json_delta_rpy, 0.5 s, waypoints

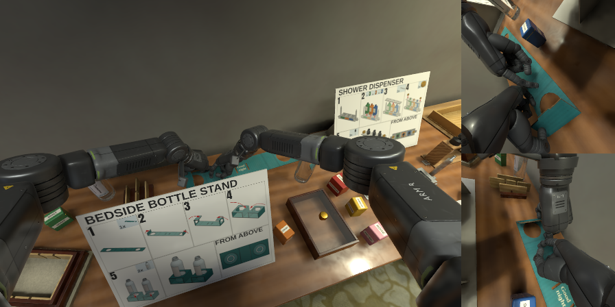R 493 -2 20, -26 -6 -96, 49 85 -18, 0, tips 33 78 94, 29 111 120, 5 40 64, -10 38 59, -22 38 54. L 530 129 10, 19 36 -91, -31 90 29, 30, tips 16 -15 107, 16 -78 108, 6 -44 75, -10 -40 66, -21 -39 60. Base. Camera 67 -2 672, 65 -2 -76, -2 -100 0

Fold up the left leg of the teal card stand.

{"right": {"position": {"x": -2.6, "y": -0.6, "z": -8.3}, "rotation": {"roll": -2.3, "pitch": 1.0, "yaw": -0.1}, "thumb": {"thumb_x": -0.1, "thumb_y": 0.7, "thumb_z": 0.0}, "index": {"index_x": -3.5, "index_y": 1.1, "index_z": -0.5}, "middle": {"middle_x": 0.0, "middle_y": 0.2, "middle_z": 0.7}, "ring": {"ring_x": 0.0, "ring_y": -0.4, "ring_z": -0.3}, "little": {"little_x": 0.1, "little_y": 0.0, "little_z": -0.1}}, "left": {"position": {"x": 5.9, "y": -22.9, "z": -12.1}, "rotation": {"roll": -18.6, "pitch": -6.2, "yaw": 0.7}, "grip": 0.24, "thumb": {"thumb_x": 0.0, "thumb_y": -4.8, "thumb_z": -1.4}, "index": {"index_x": 0.5, "index_y": 3.8, "index_z": -1.4}, "middle": {"middle_x": 0.0, "middle_y": 0.0, "middle_z": -3.0}, "ring": {"ring_x": 0.0, "ring_y": 0.0, "ring_z": -3.5}, "little": {"little_x": 0.5, "little_y": -0.5, "little_z": -2.5}}, "base": {"forward": 0.0, "left": -0.1, "turn_left": 0.0}}
